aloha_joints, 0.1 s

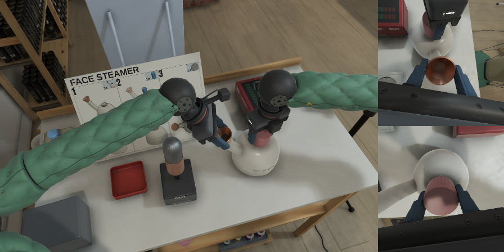R joints 108 28 -90 111 -73 92 -119, 640 33 138, 0 0 -100, 39 -92 0, 56. L joints 116 60 -97 122 127 -66 147, 610 151 189, -2 -58 -82, -100 4 0, 51. Torso joints 460. Base. Camera 204 240 824, 58 1 -82, -3 -100 -3
[2.022, 1.045, -1.690, 2.132, 2.217, -1.148, 2.573, 0.47, 1.882, 0.485, -1.565, 1.945, -1.268, 1.606, -2.076, 0.51, 0.460, 0.000, 0.000, 0.000]

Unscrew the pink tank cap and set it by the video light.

[2.021, 1.045, -1.690, 2.133, 2.218, -1.149, 2.568, 0.40, 1.845, 0.483, -1.522, 1.945, -1.288, 1.642, -2.536, 0.42, 0.461, 0.000, 0.000, 0.000]
